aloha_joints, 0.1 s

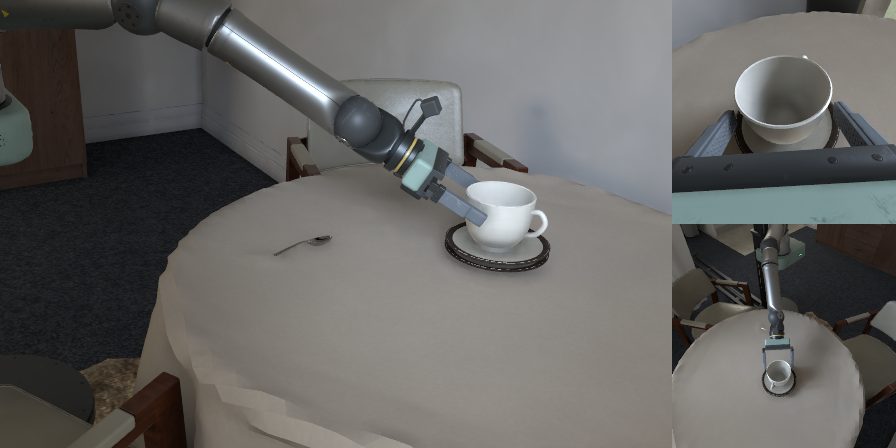R joints 56 77 19 47 40 -5 -61, 643 -661 811, 62 -61 -49, -69 -72 3, 110. Torso joints 482. Base. Camera -193 -1518 1295, 51 76 -41, 84 -54 3
[0.972, 1.353, 0.327, 0.816, 0.692, -0.083, -1.056, 1.00, 0.482, 0.000, 0.000, 0.000]

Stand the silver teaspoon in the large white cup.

[1.103, 1.213, 0.451, 1.091, 0.562, -0.070, -1.108, 1.00, 0.482, 0.000, 0.000, 0.000]
